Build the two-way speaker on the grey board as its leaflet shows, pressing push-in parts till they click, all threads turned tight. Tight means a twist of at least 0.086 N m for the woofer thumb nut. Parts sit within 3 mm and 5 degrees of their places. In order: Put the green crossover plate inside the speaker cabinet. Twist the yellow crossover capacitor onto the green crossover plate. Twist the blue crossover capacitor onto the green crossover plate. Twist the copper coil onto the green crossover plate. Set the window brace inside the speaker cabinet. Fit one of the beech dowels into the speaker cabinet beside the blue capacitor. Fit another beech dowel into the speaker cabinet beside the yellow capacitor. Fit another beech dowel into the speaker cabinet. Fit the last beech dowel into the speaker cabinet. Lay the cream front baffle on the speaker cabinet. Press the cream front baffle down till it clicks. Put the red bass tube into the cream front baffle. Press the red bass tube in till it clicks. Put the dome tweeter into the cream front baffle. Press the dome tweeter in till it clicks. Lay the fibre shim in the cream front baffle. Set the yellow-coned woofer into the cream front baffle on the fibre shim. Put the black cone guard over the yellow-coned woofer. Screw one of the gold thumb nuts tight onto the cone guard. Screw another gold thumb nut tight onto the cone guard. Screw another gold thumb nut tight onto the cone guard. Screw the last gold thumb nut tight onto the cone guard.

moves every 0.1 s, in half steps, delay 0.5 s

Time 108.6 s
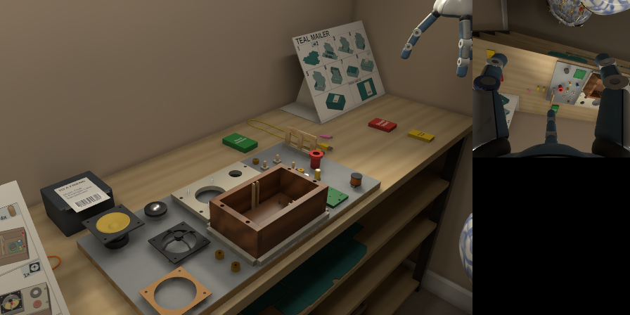C529 R610563467500600500410500455142t500418647i571541647m429541647e645493394

hold
B501503502
B503511507
B505521513
B507531519
B510540524
B511547529
B512552533
B513557535
B513557535
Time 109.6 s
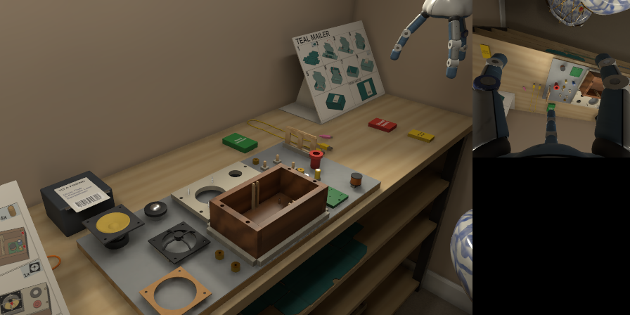C529 R598563463500600500412500452142t500418647i571541647m429541647e635493391

B513558535
B512554534
B512550531
B510542526
B508533520
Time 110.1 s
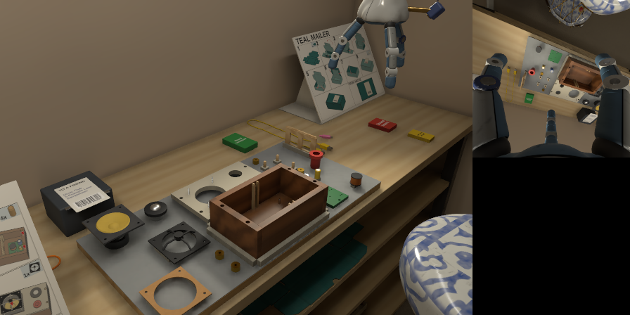C529 R559563447500600500419500442142t500418647i571541647m429541647e605493381

B506524515
B504514509
hold
hold
hold
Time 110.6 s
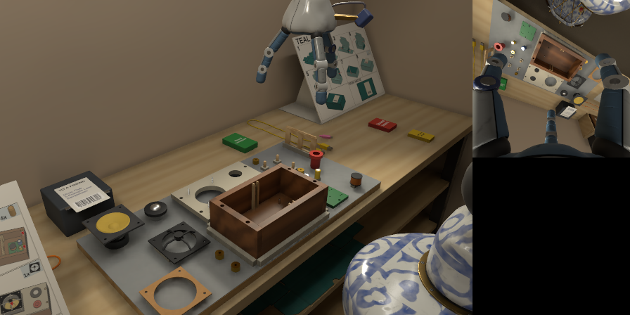C529 R526563429500600500426500433142t500418647i571541647m429541647e579493368

hold
hold
R500492500e500492500
R500476500e500476500
R500462500e500462500
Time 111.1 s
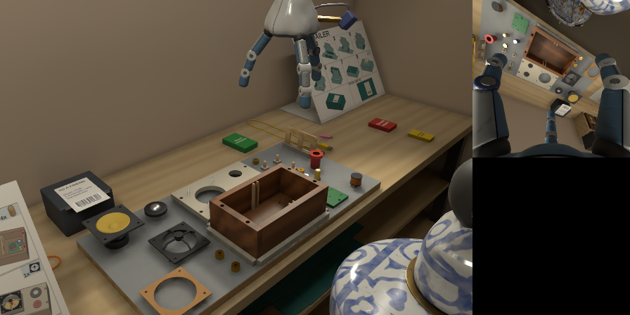C529 R522563427500600500427500432142t500418647i571541647m429541647e575493366

R502454500e500458500
R500456500e500460500
R500464500e500460500
R500480500e500474500
hold
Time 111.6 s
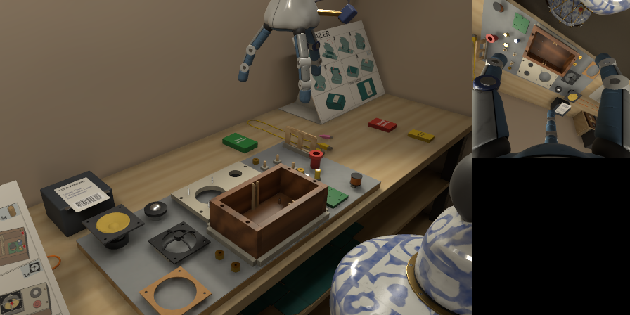C529 R521559427500600500427500432142t500418647i571541647m429541647e575491366

hold
hold
hold
R505506503t500501501i498499501m502499501
R510514508t500508503i490494504m510494504
